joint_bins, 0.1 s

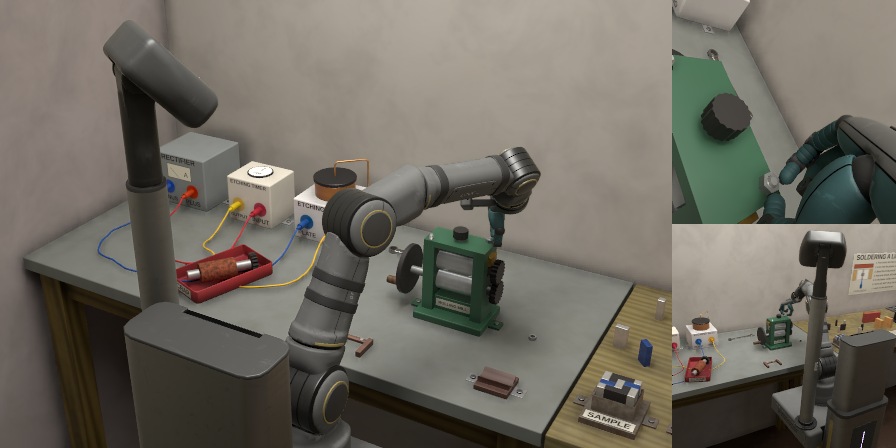R joints 3 21 -23 76 41 64 -62, 556 -94 163, 0 0 -100, 89 45 0, 4, tips 15 27 91, 15 52 92, 5 37 62. Torso joints 456. Base. Camera -874 -621 961, 76 46 -45, 51 -86 -1

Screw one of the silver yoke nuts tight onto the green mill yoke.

127 127 128 130 127 127 130 14 128 128 128 128 128 128 128 128 128 128 128 128 128
